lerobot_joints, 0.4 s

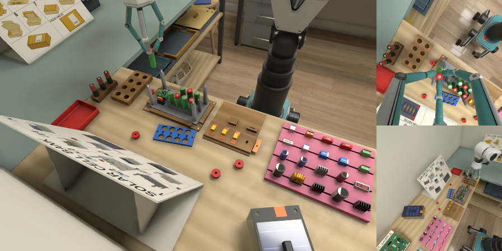R joints 104 74 -72 127 106 -109 -38, 460 -353 998, 0 -1 -100, -6 100 -1, 13, tips 0 -13 199, 12 7 199, -11 6 199. Torso joints 259. Base. Camera 939 54 1409, -52 -32 -79, -45 89 -7
{"j1.pos": 103.6, "j2.pos": 74.5, "j3.pos": -72.1, "j4.pos": 126.8, "j5.pos": 106.0, "j6.pos": -108.5, "j7.pos": -38.2, "grip.pos": 8, "thumb_x.pos": 0.0, "thumb_y.pos": -13.2, "thumb_z.pos": 199.0, "index_x.pos": 11.7, "index_y.pos": 6.5, "index_z.pos": 199.0, "middle_x.pos": -10.9, "middle_y.pos": 6.4, "middle_z.pos": 199.0, "t1.pos": 259.1, "forward.pos": 0.0, "left.pos": 0.0, "turn_left.pos": 0.0}

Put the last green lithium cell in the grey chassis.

{"j1.pos": 97.6, "j2.pos": 64.8, "j3.pos": -74.4, "j4.pos": 129.5, "j5.pos": 101.0, "j6.pos": -102.6, "j7.pos": -38.8, "grip.pos": 0, "thumb_x.pos": 0.0, "thumb_y.pos": -3.5, "thumb_z.pos": 196.0, "index_x.pos": 0.6, "index_y.pos": -0.4, "index_z.pos": 194.9, "middle_x.pos": -0.1, "middle_y.pos": -0.6, "middle_z.pos": 194.2, "t1.pos": 263.0, "forward.pos": 0.1, "left.pos": -0.1, "turn_left.pos": 0.0}
